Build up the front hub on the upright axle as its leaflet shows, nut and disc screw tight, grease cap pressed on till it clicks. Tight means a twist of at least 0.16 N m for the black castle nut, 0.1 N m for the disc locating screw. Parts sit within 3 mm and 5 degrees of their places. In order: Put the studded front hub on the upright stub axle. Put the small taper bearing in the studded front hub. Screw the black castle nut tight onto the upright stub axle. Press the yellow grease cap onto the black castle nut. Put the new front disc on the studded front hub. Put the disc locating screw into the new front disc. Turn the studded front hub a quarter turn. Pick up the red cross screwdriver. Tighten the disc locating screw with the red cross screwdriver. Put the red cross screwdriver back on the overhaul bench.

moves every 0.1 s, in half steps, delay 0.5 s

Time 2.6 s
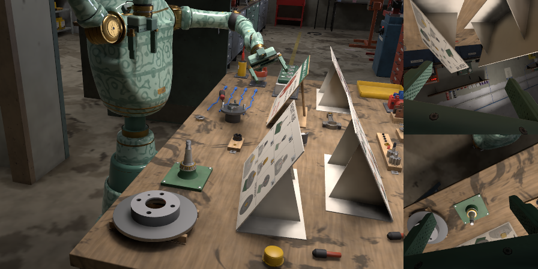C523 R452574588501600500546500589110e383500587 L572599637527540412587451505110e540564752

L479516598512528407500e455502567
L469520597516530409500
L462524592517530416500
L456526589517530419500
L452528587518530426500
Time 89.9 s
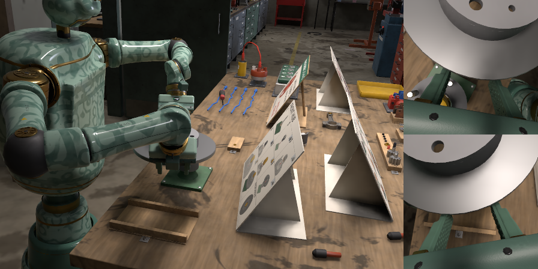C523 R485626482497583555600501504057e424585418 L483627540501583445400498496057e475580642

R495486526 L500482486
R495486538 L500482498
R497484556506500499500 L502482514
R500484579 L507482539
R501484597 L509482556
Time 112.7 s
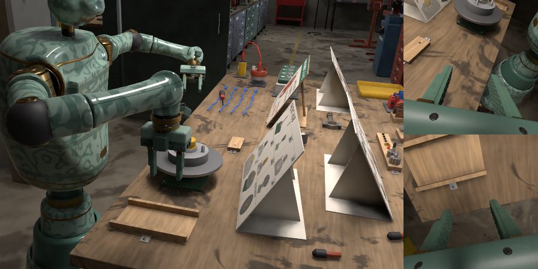C523 R481622466500600500596500473056e423573426 L493627665502551414400499497054e424582695

B505552497
B505554497
B505556497
B506558496
B506560496
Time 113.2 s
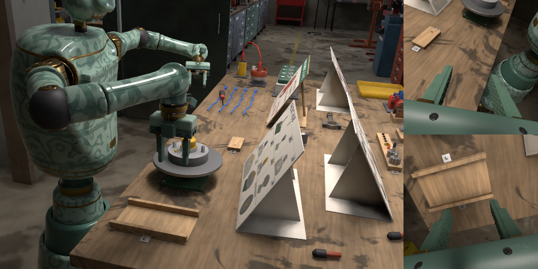C523 R484622487500600500596500472056e426573446 L498627685501550414400499498054e429582715

B506560496
B506561496
B505561496
B505560496
B506560497
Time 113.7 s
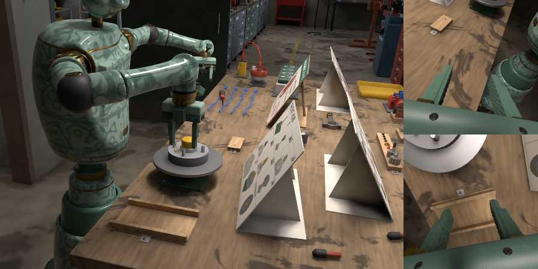C523 R489622515500600500596500471056e431573476 L506627713500550414400499499054e437582744

B506558497
B505556496
B505554496
B505552497
B504549497
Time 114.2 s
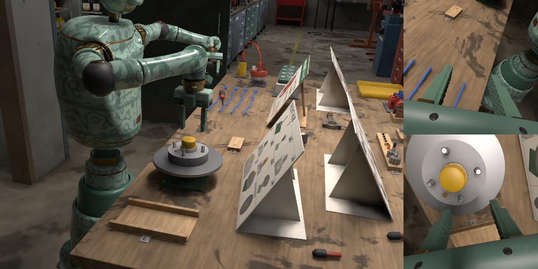C523 R495622546500600500595500469056e436573507 L515627744499550414400499501054e447582776

B504546497
B504542498
B504539498
B503535498
B503530498
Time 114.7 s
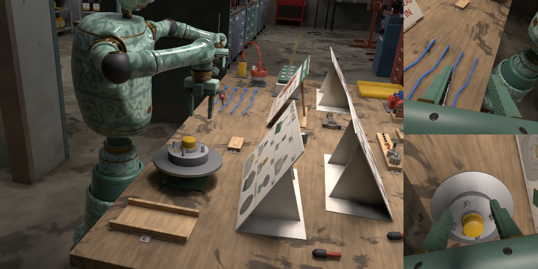C523 R501622574500600500595500468056e442573536 L524627772498550414400499502054e456582805

B502525498
B502520498
B502515499
B501511500
hold
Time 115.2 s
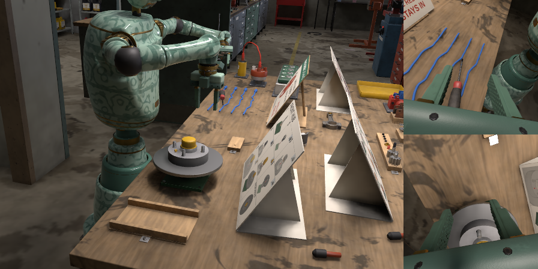C523 R506622596500600500594500467056e446573558 L530627793497550414400499503054e463582826

hold
hold
hold
hold
hold
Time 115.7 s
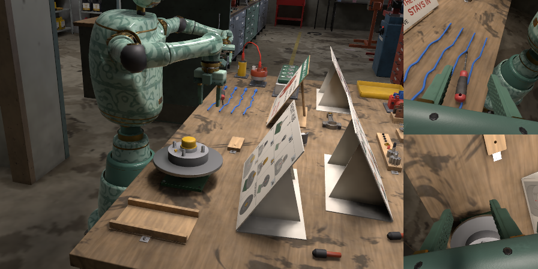C523 R508622605500600500594500467056e448573568 L533627803496550414400499504054e466582836

hold
L499504496500500500496
L498538486
L497572473500498500500
L498586467
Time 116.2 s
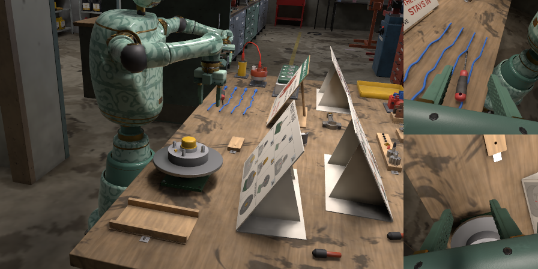C523 R508622605500600500594500467056e448573568 L533627803497550414400499504054e466582836

L496588465500496498500
L496590465500496498500
L496588469500496500500
L497578473
L499562480
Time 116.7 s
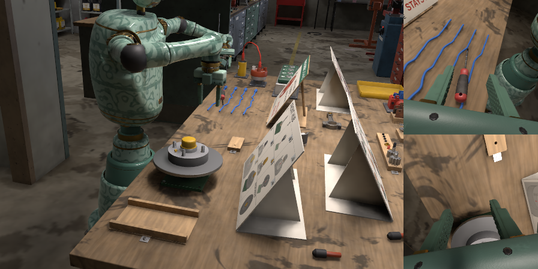C523 R508622605500600500594500467056e448573568 L533635800497550414400499503050e467583836

L500544488500498498500
L499532494
L498526498
L498524498
L500514498
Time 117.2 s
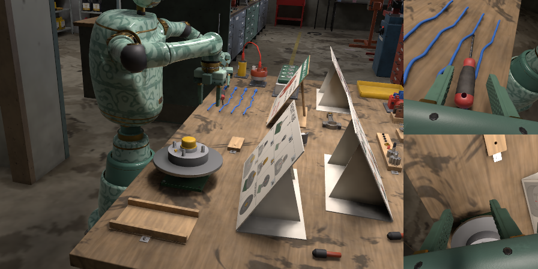C523 R508622605500600500594500467056e448573568 L533659791499550413400499501050e474589833

hold
hold
L498498500502500500472
hold
hold
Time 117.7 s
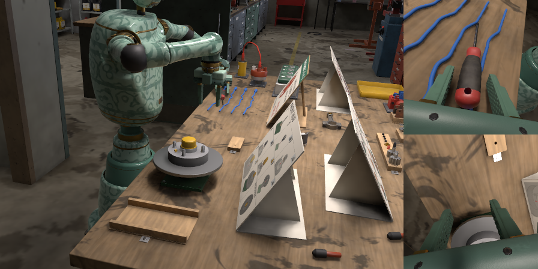C523 R508622605500600500594500467056e448573568 L533668789500549413400500500050e478594830

hold
hold
hold
L499464494522500501506
L500428488546502502500
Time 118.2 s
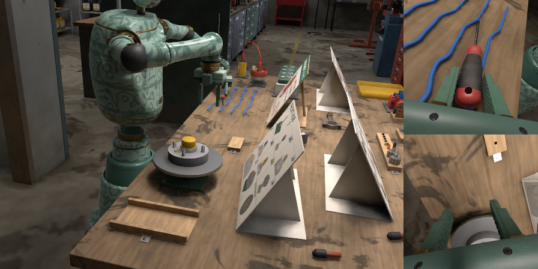C523 R508622605500600500594500467056e448573568 L533669788500550414400500500033e478594830

L499414480555502499500
L499420474555500499500
L502428468555500499500
L503434462554500501500
L502438454554500501500
L501442448556500501500e572478473
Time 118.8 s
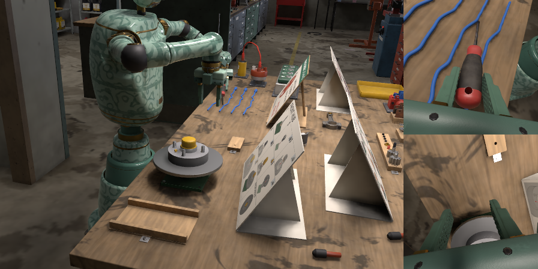C523 R508622605500600500594500467056e448573568 L532659787499568427400499501033e472587834

L501448444557500499500
L502452440557500499500
L501464434556500501500
L499470429556502501500
L499482431552502501500
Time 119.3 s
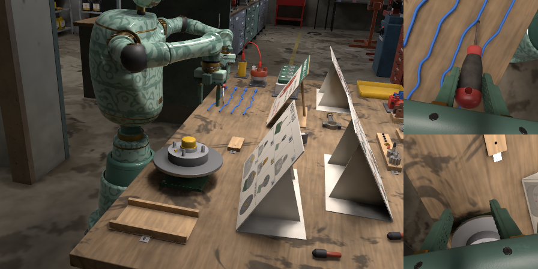C523 R508622605500600500594500467056e448573568 L532641776500595470400500500033e471581834

L498492437546500500500
L498500451536500501500
L498504467524500499500
L498508484512500500500
L499510496
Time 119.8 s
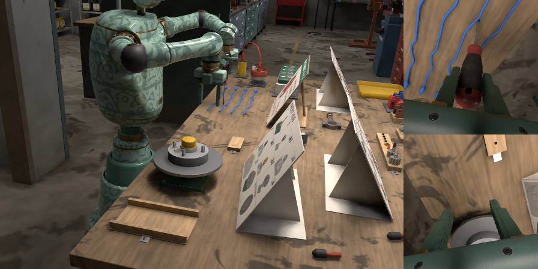C523 R508622605500600500594500467056e448573568 L533631759500597523400500500033e499571815

L498512500498500502500
L500516502494500501500
L500518502482502500506
L500516502472502500500
L500516502468500500500
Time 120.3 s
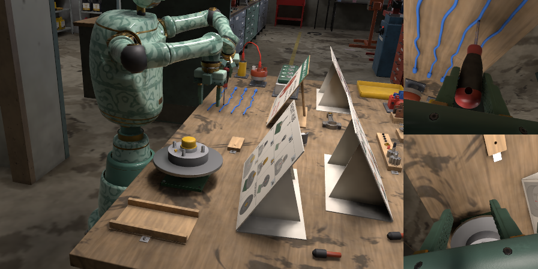C523 R508622605500600500594500467056e448573568 L533632750500589546400500500033e514565792

L500514500468500500500
L500514498468500500500
L500512500467500502500
L500512500466500500500
L500510500468500500500
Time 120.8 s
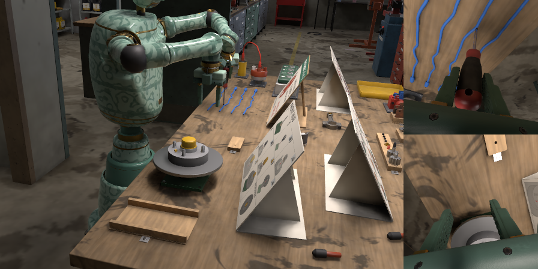C523 R508622605500600500594500467056e448573568 L533633749500594534400500500033e512568797

L500510500480500499500
L500508500
hold
L500508500498500500500
L500508502498500500490
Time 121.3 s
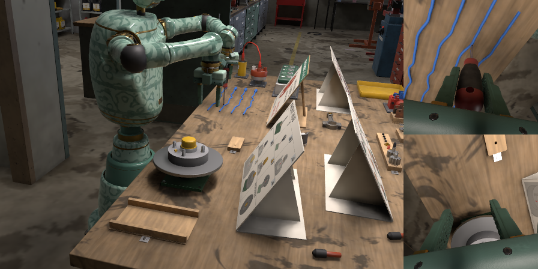C523 R508622605500600500594500467056e448573568 L533635748500600506400500500033e504575810

hold
L500502502
L498480500500498500500
L498450498500490500500
L496422485500464500500
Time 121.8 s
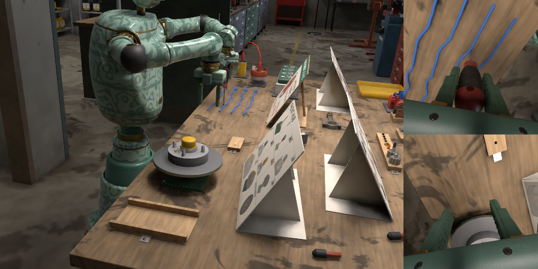C523 R508622605500600500594500467056e448573568 L533635748500600500400500500033e502577813

L494410471500436500500
L493406461500420500500
L493406459500412500500
L492412455500410500500
L489424448500412498500
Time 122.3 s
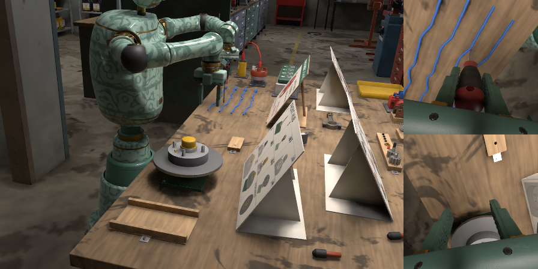C523 R508622605500600500594500467056e448573568 L533628748500600500400500493033e502575813

L488438438500412498500
L487454428500410500500
L485470417500410500500
L482482409500410500500
L480492403500410500500
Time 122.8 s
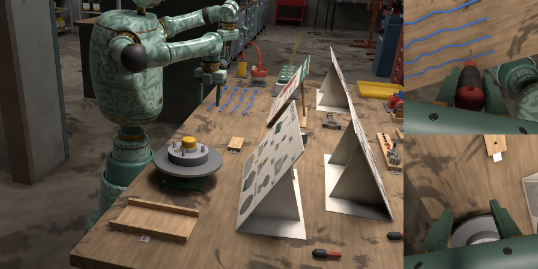C523 R508622605500600500594500467056e448573568 L531603736500600499434500425033e507565805

L481498399500410498500
L481500397500412498500e522518396
L481500399500412498500e512510395
L481500399500410498500e501500397
L479500398498410498500e493492400
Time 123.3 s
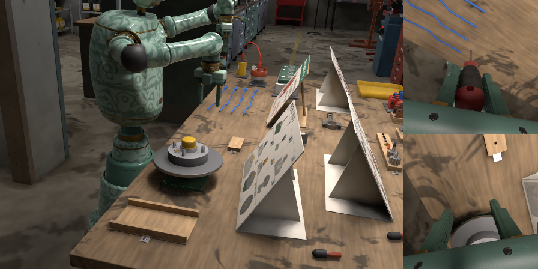C523 R508622605500600500594500467056e448573568 L526594715500600500513500401033e515561786

L479500398498410498500
L482498407498416498500e481496413
L489500442498448500500e485492444
L496500481498482500500
hold
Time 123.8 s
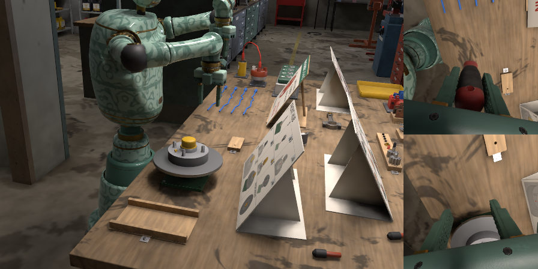C523 R508622605500600500594500467056e448572568 L521594687500600502583501444033e520563757

hold
hold
hold
B500499500
B500496500
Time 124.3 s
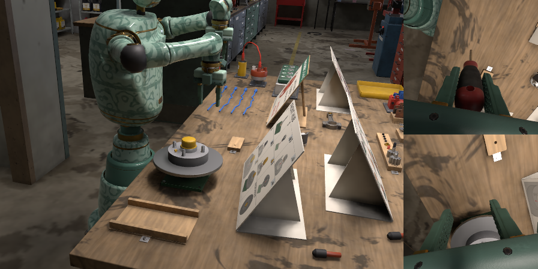C523 R508622605500600500594500467056e448572568 L518594671500600501599500489033e516561739

L500498500 B499491499
B499485498
B499480498
B498476498
B498471498
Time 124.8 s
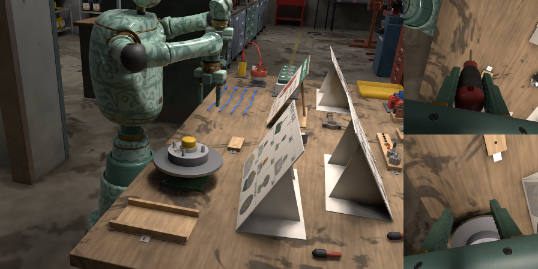C523 R508622605500600500594500467056e448573568 L518594671500600501599500489033e516561739

B497467497
B497463496
B497459496
B497456496
B497454496
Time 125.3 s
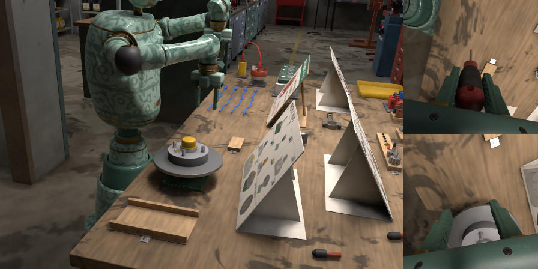C523 R505622594500600500594500466056e445573559 L516594660500600501599500488033e514561730

B496452496
B496449495
B496448495
B496448495
B496448495
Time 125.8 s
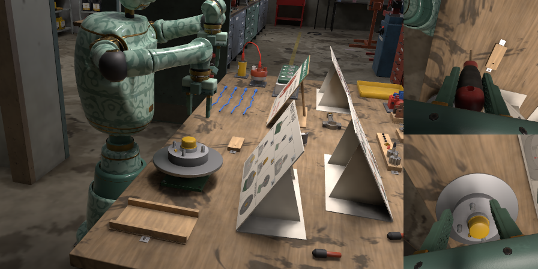C523 R498622572500600500594500465056e438573538 L510594637500600501599500487033e510561709

B496448495
B496449496
B496450496
B496451495
B497454495
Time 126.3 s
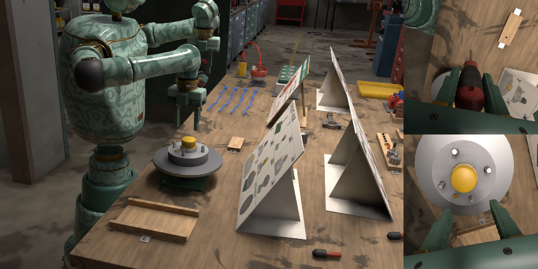C523 R489622543500600500593500463056e428573511 L501594608500600501599500485033e503561680

B497456496
B497459497
B497463497
B498467497
B498472497
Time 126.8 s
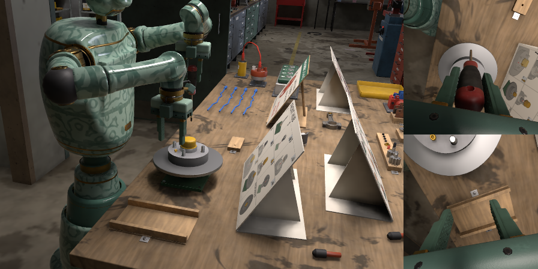C523 R479622515500600500592500461056e418573484 L493594580500600501599500483033e495561652

B498476498
B498480498
B499486498
B499491499
B500496500
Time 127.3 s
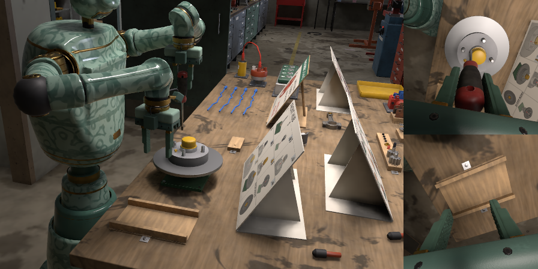C523 R472622495500600500592500460056e410573464 L486594560500600501598500482033e490561630

hold
hold
hold
hold
L498508502496498499500
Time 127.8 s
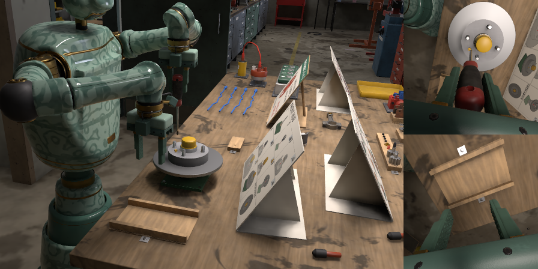C523 R468622486500600500592500460056e405573455 L483594551500600501598500481033e487561620

L496518501492496501500
L496522497494494501500
L495520493498494500500
L493520491500496500500
L495522493500496500500
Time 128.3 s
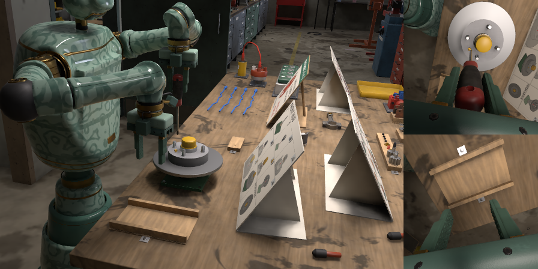C523 R469622487500600500592500460056e406573454 L483594551500600500598500482033e487561620

L498522498500494500500
L500518500500494500500
L498510502
L498504502
hold
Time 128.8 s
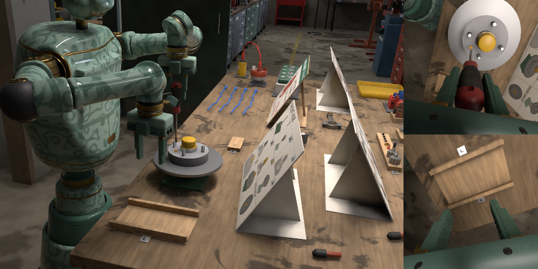C523 R469622487500600500592500460056e406573454 L482600550500600497599500486033e488567621

hold
L500504500
L500510500
L500514502
L500514502500502500500
L500510500500514500500
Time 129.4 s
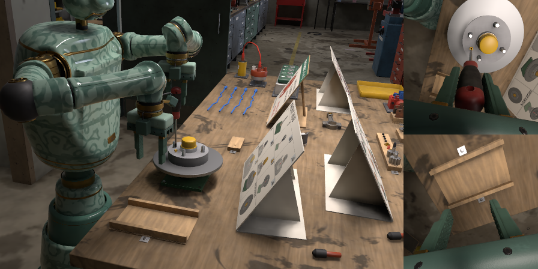C523 R469622487500600500592500460056e406573454 L482604550500600497599500489033e489570621

L500506500500526500500
L502506500500538500500
L502506500500550500500
L502504500500572500500
L502504498500596500500
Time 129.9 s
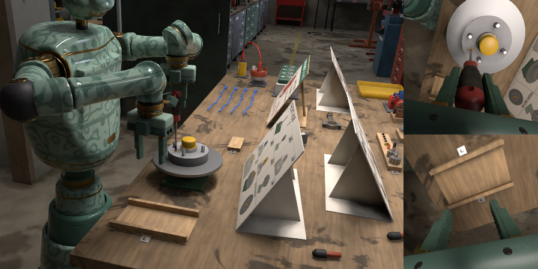C523 R469622487500600500592500460056e406573454 L482606550500600497599500489033e489572621

L504504499502608500500
L504504497500610498500e495480493
L503502496500612498500
L503502496500612498500
L501502496500610500500
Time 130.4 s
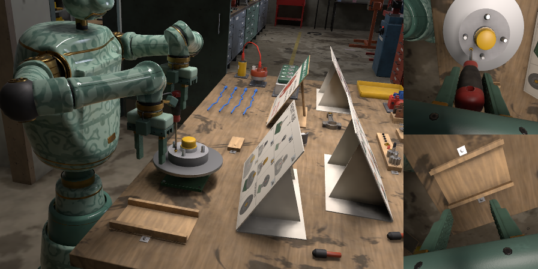C523 R469622487500600500592500460056e406573454 L483607550498600497586500448033e489570622

L501502496500610500500
L499502496498610500500
L496502497498610500500e495488493
L496502497498612500500
L496502497500610500500
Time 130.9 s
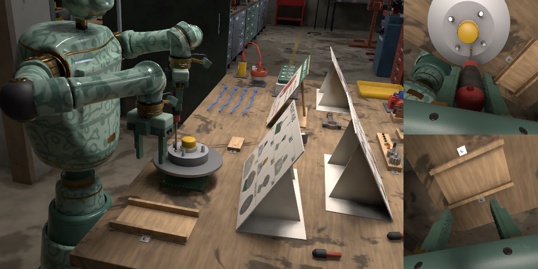C523 R469622487500600500592500460056e406572454 L484607549497600500500500400033e487563621

L496502497500610500500
L496502499500610500500
L496502499500612500500
L496502501500610500500
L496502501500610500500e500496502
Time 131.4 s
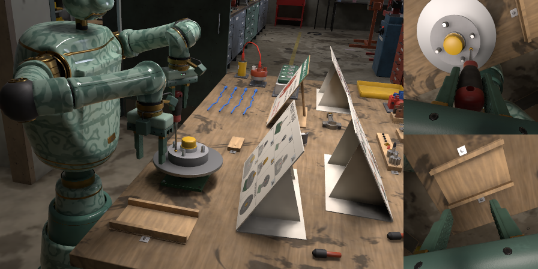C523 R469622487500600500592500460056e406573454 L483607548498600502414500448033e485558619

L496502501500610500500
L496502503500610502500
L497502504500610502500
L497502506500610502500
L497502506500610500500
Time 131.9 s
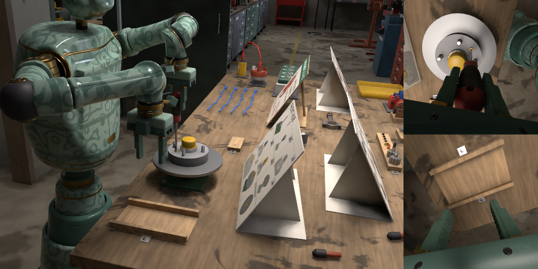C523 R469622487500600500592500460056e406573454 L482607548501600503412500547033e484553619

L499502504502608500500
L499502504502602500500
L499502504502564500500
L500502502502524500500
hold
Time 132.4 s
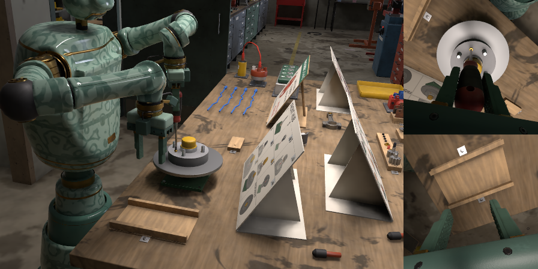C523 R469622487500600500592500460056e406573454 L482607549503600500495500600033e484551621

hold
L500494502
L500486502500496500500
L498486502500476500500
L498494500500452500500
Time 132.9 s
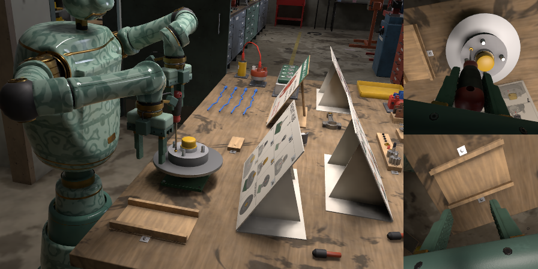C523 R469622487500600500592500460056e406573454 L481607549502600498561500580033e484550623

L499498496500424500500e501508492
L499498496500400498500
L501498496500390498500
L501498496500388500500
L501500496498388500500
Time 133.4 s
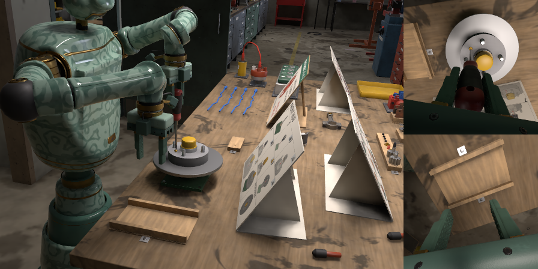C523 R469622487500600500592500460056e406573454 L482605549502600499555500584033e483549623

L502500498500388498500
L502498500500388498500e503514492
L502498498500388498500
L504500501500388500500
L502500500498388500500
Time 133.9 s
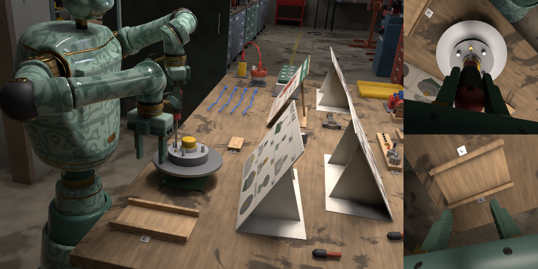C523 R469622487500600500592500460056e406572454 L482605548502600501468499595033e483550620

L502498502500388498500
L504498503500388498500
L504500503500388500500e510522503
L501500504500386500500
L501498506500388498500
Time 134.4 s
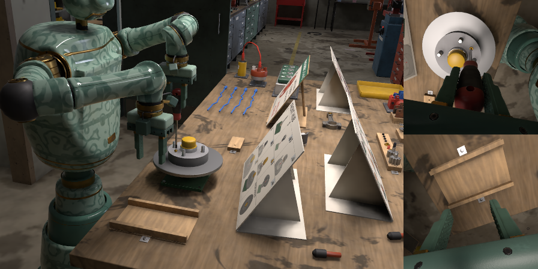C523 R469622487500600500592500460056e406573454 L483605548500600503402499518033e484553618

L499498506500388498500
L497500504500388500500
L497500504502388500500
L497500506502386500500e508528503
L497498506500388500500
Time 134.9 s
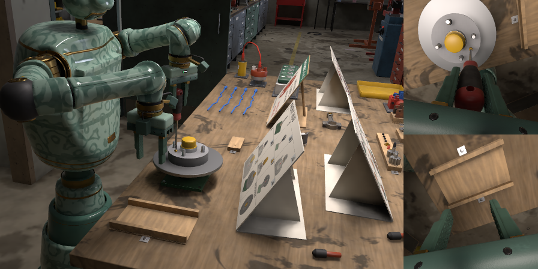C523 R469622487500600500592500460056e406572454 L484605548497600501436499423033e486558619

L496500503500388500500
L496498503500394498500
L496498501500434498500
L498500500500478500500
L498500500
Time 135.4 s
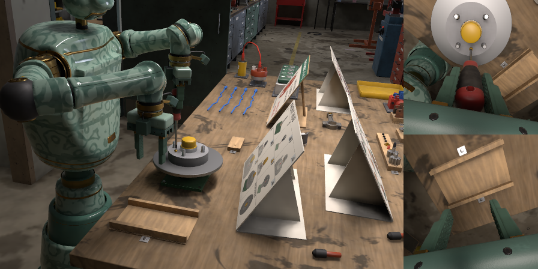C523 R469622487500600500592500460056e406572454 L483605549497600499537500407033e488564621

hold
L498498502500500500500
hold
hold
L500502500
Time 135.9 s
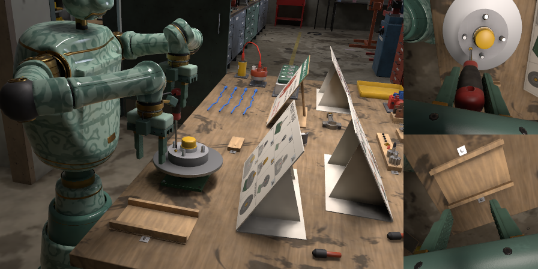C523 R469622487500600500592500460056e406572454 L483605550499600497589500454033e489568622

L498506500
L498512502
L500510502500506500500
L500506502500520500500
L500506500502532500500
L500504500502542500500
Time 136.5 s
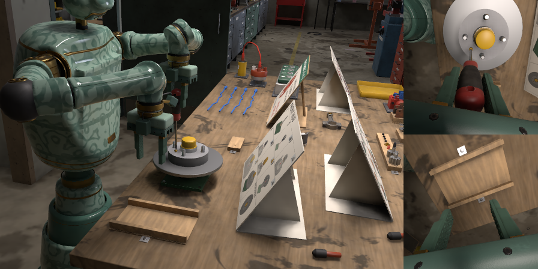C523 R469622487500600500592500460056e406572454 L483605550499600497589500454033e489568622

L500504500502562500500
L502504498500588500500
L502504498500606500500
L503504496500612500500e495486493
L501504496502614500500
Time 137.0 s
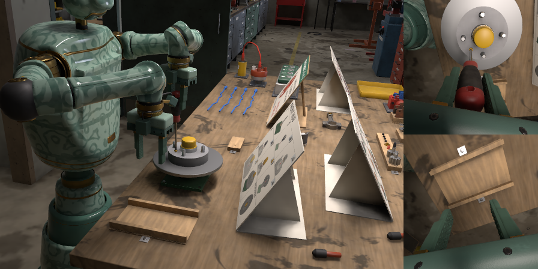C523 R469622487500600500592500460056e406572454 L483607550499600497580500440033e489568622

L501504496500612500500
L498504498500612500500
L498504498500612500500
L499504496500612500500
L496504497500614500500
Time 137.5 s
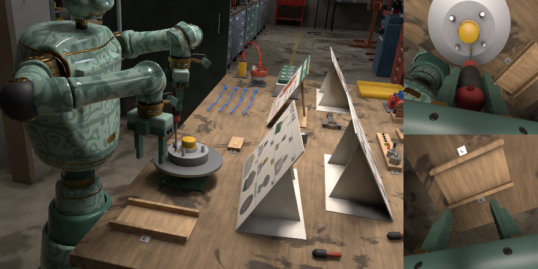C523 R469622487500600500592500460056e406572454 L483607549497600500504500400033e488564621

L496504497498614500500
L496504499498612500500e498492502
L496504499500612502500
L496504499500612502500
L494504501500614502500
